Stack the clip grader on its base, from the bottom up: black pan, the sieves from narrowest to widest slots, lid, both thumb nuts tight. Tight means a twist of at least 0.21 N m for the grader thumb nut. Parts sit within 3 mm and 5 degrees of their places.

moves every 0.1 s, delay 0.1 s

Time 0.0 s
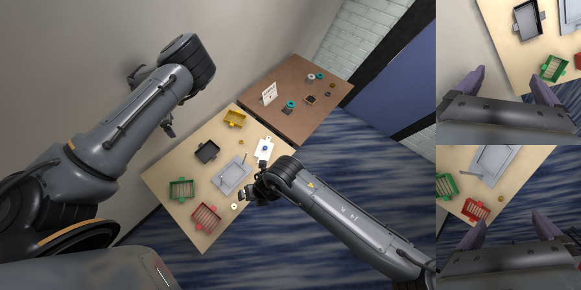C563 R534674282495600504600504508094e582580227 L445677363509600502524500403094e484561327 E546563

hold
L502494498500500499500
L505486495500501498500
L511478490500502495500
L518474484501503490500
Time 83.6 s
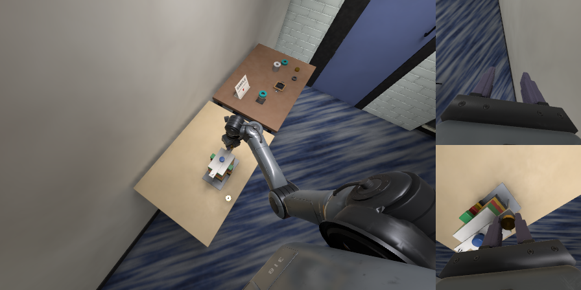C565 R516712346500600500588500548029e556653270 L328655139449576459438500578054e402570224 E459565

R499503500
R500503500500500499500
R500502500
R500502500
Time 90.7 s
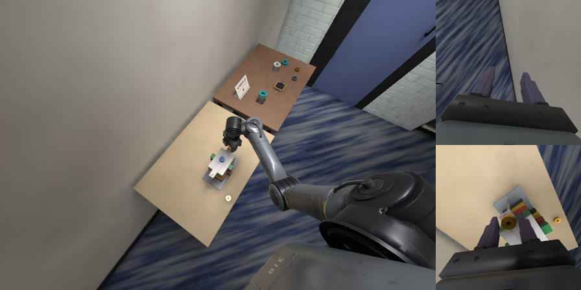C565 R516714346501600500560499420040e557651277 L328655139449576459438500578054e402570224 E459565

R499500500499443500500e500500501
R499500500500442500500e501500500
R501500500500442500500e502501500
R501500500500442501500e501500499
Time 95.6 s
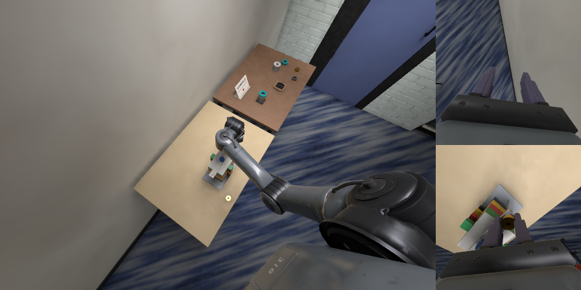C565 R516714346500600501594500533027e549651274 L328655139449576459438500578054e402570224 E459565

hold
hold
hold
hold
R500500500500476500500
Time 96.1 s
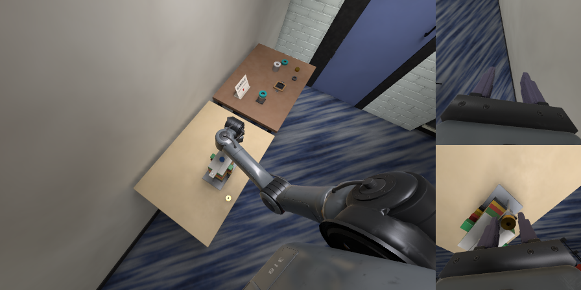C565 R516714346500600501595500533040e549651275 L328655139449576460438500578054e402570224 E459565

R500500500500451500500
R501500500500443500500
R500500501500442500500
R500500500500442501500
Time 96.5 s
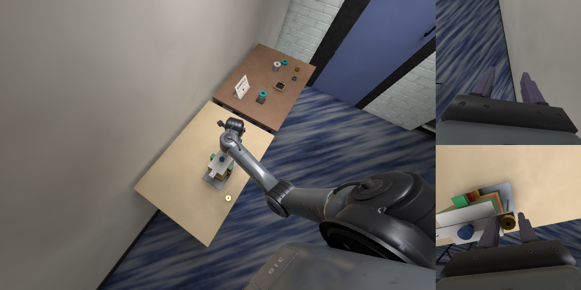C565 R516714347500600500551500586040e553652272 L328655139449576460438500578054e402570224 E459565

R500500499500443501500
R500500499500443501500 L500500500
R500500500500443500500
R500500500500443500500
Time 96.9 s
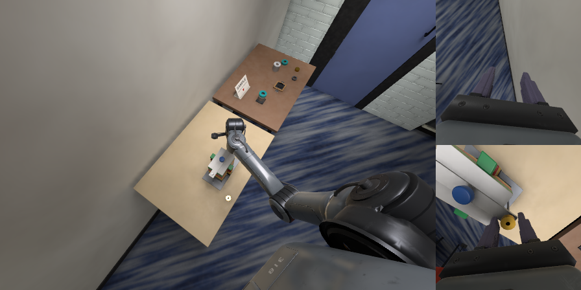C565 R516714346499600500476500597040e557653268 L328655139449576459438500578054e402570224 E459565

R500499500500443501500
R500500500500443501500
R500501500500443500500
R500500500500443500500
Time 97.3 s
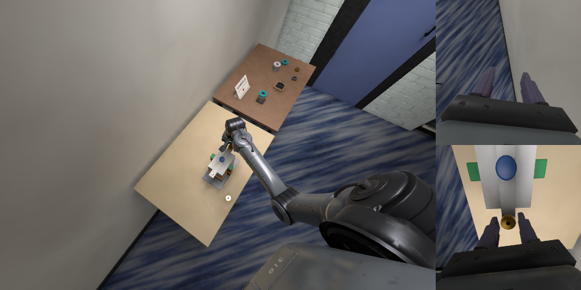C565 R516714346500600499405500533040e558654267 L328655139449576459438500578054e402570224 E459565

R500500500500443500500
R500500500499443501500
R500500500499443500500
R500500500500442500500
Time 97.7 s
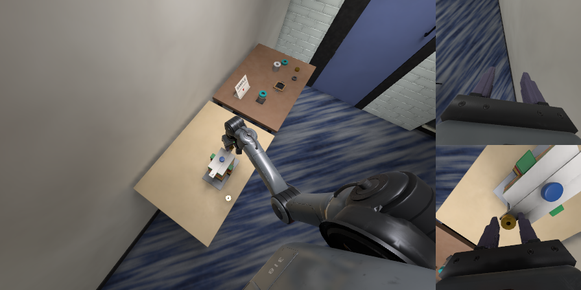C565 R516714346500600499410499457040e558654267 L328655139449576459438500578054e402570224 E459565

R500500500500442500500e497497510
R500499501500443501500
R500499501500443501500
R500500500499443500500
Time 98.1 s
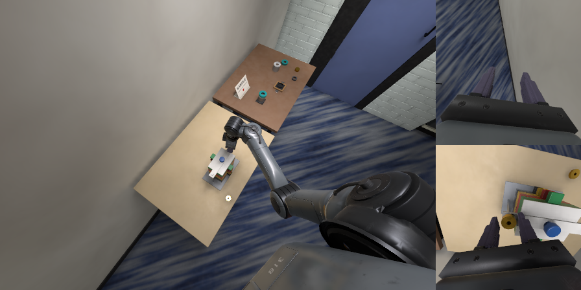C565 R516714346500600499487500401040e557653271 L328655139449576460438500578054e402570224 E459565

R500500500499443500500
R500500501500443500500
R500500500500443500500e502497513
R500500500500443500500e501499505
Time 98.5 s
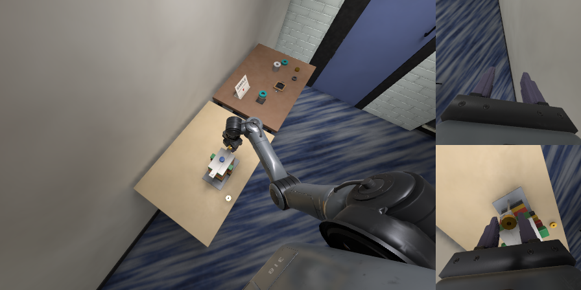C565 R516714346501600500569499427040e557652277 L328655139449576459438500578054e402570224 E459565

R499500500500443500500e501500501
R500501499499443500500e501500499
R500500500499443500500e500500500
R500500500500442501500e501500500
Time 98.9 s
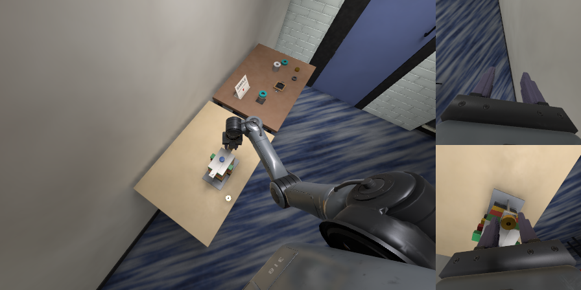C565 R516714346501600500600499507040e558651278 L328655139449576460438500578054e402570224 E459565

R500500501500445501500e501501500
R500500500500459500500e501500499
R500500500500474500460
R500500500500487500500
